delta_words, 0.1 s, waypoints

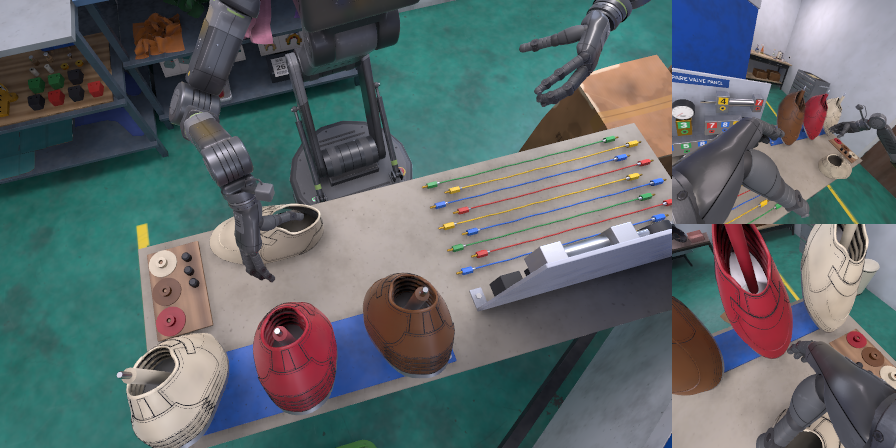R -124 794 277, 60 80 0, -45 34 -83, 96, tips 16 -22 117, 21 116 118, 4 117 120, -13 117 115, -28 114 95. L 362 614 567, -84 53 -9, -7 7 100, 96, tips 16 12 123, 21 -102 125, 3 -106 126, -13 -107 122, -27 -102 104. Base. Camera 993, -2 92 38, 100 2 0

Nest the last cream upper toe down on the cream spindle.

R left 4 down 59 away 91 tipnear 14 ccw 30 tipleft 8t499500500i499500501m500500500r500501500l500501500 L away 1t500499500i500497499m500500500r500502500l499498499
